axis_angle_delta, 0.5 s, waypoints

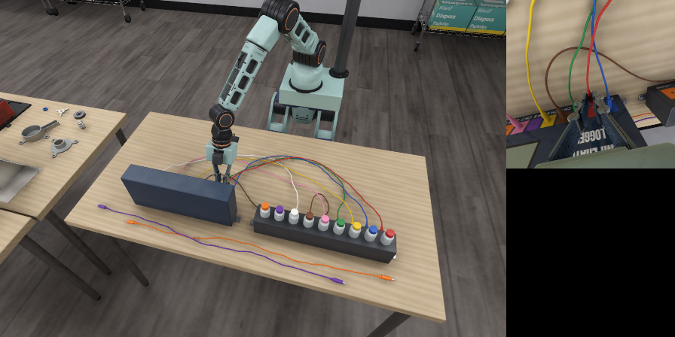R 589 -213 61, 29 -1 -96, 0 100 -1, 11. Base. Camera 1201 99 936, -63 -19 -75, -26 96 -3

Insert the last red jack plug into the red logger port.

position: 1.7 -0.3 -0.1; gripper: 0.0
base: 0.0 0.0 0.0
